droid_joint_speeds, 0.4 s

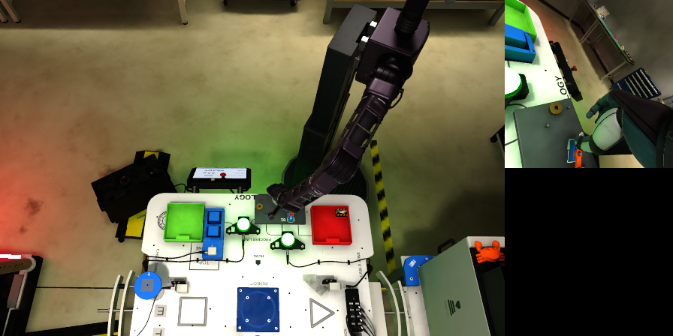R joints 2 88 -114 76 -14 33 -51, -118 -501 89, 4 7 -100, -86 51 0, 21, tips 12 16 104, 13 63 105, 5 36 62, -8 34 55, -18 33 50. Torso joints 880. Base. Camera 93 -1065 1523, -22 40 -89, 87 49 0

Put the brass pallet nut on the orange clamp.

[-0.31, -0.30, -0.01, -0.38, 0.31, -0.27, -0.47, 0.74, 0.000, 0.000, 0.000, 0.000, 0.000, 0.000, 0.000, 0.000, 0.000, 0.000, 0.000, 0.000, 0.000, 0.000, 0.000, 0.000, 0.000, 0.000, 0.000]
